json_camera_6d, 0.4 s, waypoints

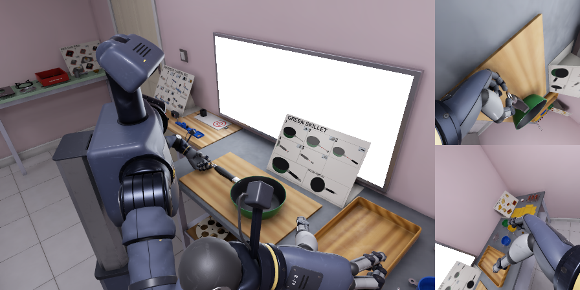R 183 146 462, 53 -12 84, 81 36 -46, 96, tips 15 -12 123, 21 106 124, 4 106 125, -13 107 122, -28 104 102. L -31 95 1531, 75 26 -60, -28 -69 -66, 9, tips 18 -30 106, 18 -64 108, 6 -44 74, -10 -41 66, -22 -39 60. Camera 949, -7 -85 -53
{"right": {"position": [0.183, 0.146, 0.462], "rotation": [0.252, -0.925, -0.285, 0.811, 0.363, -0.460], "gripper": 0.096, "thumb": [0.015, -0.012, 0.123], "index": [0.021, 0.106, 0.124], "middle": [0.004, 0.106, 0.125], "ring": [-0.013, 0.107, 0.122], "little": [-0.028, 0.104, 0.102]}, "left": {"position": [-0.031, 0.095, 1.531], "rotation": [0.592, -0.670, 0.447, -0.285, -0.693, -0.662], "gripper": 0.009, "thumb": [0.018, -0.030, 0.106], "index": [0.018, -0.064, 0.108], "middle": [0.006, -0.044, 0.074], "ring": [-0.010, -0.041, 0.066], "little": [-0.022, -0.039, 0.060]}}

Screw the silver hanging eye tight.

{"right": {"position": [0.183, 0.146, 0.462], "rotation": [0.253, -0.924, -0.286, 0.810, 0.364, -0.461], "gripper": 0.096, "thumb": [0.015, -0.012, 0.123], "index": [0.021, 0.106, 0.124], "middle": [0.004, 0.106, 0.125], "ring": [-0.013, 0.107, 0.122], "little": [-0.028, 0.104, 0.102]}, "left": {"position": [-0.026, 0.094, 1.533], "rotation": [0.284, -0.093, 0.954, 0.343, -0.920, -0.192], "gripper": 0.009, "thumb": [0.017, -0.029, 0.107], "index": [0.017, -0.064, 0.107], "middle": [0.006, -0.044, 0.074], "ring": [-0.010, -0.041, 0.066], "little": [-0.021, -0.039, 0.060]}}
